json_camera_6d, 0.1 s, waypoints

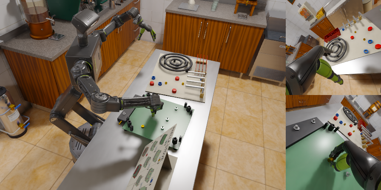R 67 115 1398, -4 76 65, 25 -62 74, 8, tips 11 32 124, 24 55 126, 5 54 125, -10 41 57, -21 41 52. L 29 -434 1697, -3 76 65, -100 -4 0, 96, tips 15 12 123, 21 -106 124, 4 -106 125, -13 -107 122, -28 -104 102. Base. Camera 1948, 3 -76 -65
{"right": {"position": [0.067, 0.115, 1.398], "rotation": [-0.968, -0.186, 0.166, 0.247, -0.621, 0.744], "gripper": 0.008, "thumb": [0.011, 0.032, 0.124], "index": [0.024, 0.055, 0.126], "middle": [0.005, 0.054, 0.125], "ring": [-0.010, 0.041, 0.057], "little": [-0.021, 0.041, 0.052]}, "left": {"position": [0.029, -0.434, 1.697], "rotation": [-0.025, 0.653, -0.757, -0.999, -0.037, 0.001], "gripper": 0.096, "thumb": [0.015, 0.012, 0.123], "index": [0.021, -0.106, 0.124], "middle": [0.004, -0.106, 0.125], "ring": [-0.013, -0.107, 0.122], "little": [-0.028, -0.104, 0.102]}, "base": [0.000, 0.000, 0.000]}

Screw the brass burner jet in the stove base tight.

{"right": {"position": [0.065, 0.114, 1.398], "rotation": [-0.708, -0.477, 0.521, 0.706, -0.447, 0.550], "gripper": 0.000, "thumb": [0.019, 0.054, 0.116], "index": [0.021, 0.043, 0.121], "middle": [0.006, 0.042, 0.118], "ring": [-0.010, 0.042, 0.056], "little": [-0.021, 0.040, 0.053]}, "left": {"position": [0.029, -0.435, 1.697], "rotation": [-0.025, 0.653, -0.757, -0.999, -0.039, -0.001], "gripper": 0.096, "thumb": [0.015, 0.012, 0.123], "index": [0.021, -0.106, 0.124], "middle": [0.004, -0.106, 0.125], "ring": [-0.013, -0.107, 0.122], "little": [-0.028, -0.104, 0.102]}, "base": [0.000, 0.000, 0.000]}
